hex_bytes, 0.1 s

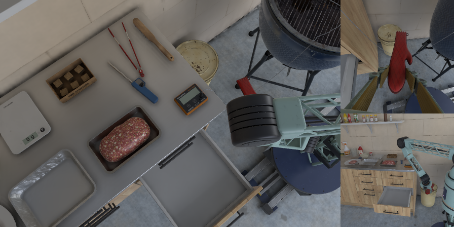R 451 1349 376, -17 86 49, 94 -1 34, 62. Camera 2019, 0 96 28, 100 0 0

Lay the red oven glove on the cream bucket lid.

8B5817895800800800B1A
